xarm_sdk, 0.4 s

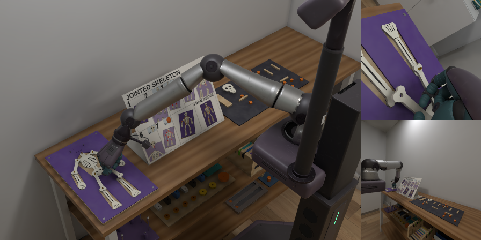R 517 521 36, 21 0 -98, -22 97 -5, 3, tips 18 33 107, 19 56 108, 7 45 62, -10 42 56, -22 42 51. Base. Camera -564 1105 1364, 57 -49 -66, -65 -76 0
arm.set_servo_cartesian([516.6, 521.2, 35.6, -177.0, 12.0, -166.7])
arm.set_gripper_position(23)
arm.move_thumb(17.6, 33.0, 107.2)
arm.move_index(18.5, 55.9, 108.1)
arm.move_middle(6.8, 45.3, 62.3)
arm.move_ring(-10.0, 42.4, 56.1)
arm.move_little(-21.9, 42.0, 51.1)
base.move(0.0, 0.0, 0.0)

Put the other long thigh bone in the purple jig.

arm.set_servo_cartesian([516.7, 520.9, 30.1, -176.9, 12.2, -166.4])
arm.set_gripper_position(0)
arm.move_thumb(17.9, 37.0, 104.0)
arm.move_index(19.1, 51.0, 105.5)
arm.move_middle(6.8, 45.4, 62.2)
arm.move_ring(-10.4, 41.9, 56.6)
arm.move_little(-21.4, 41.5, 51.2)
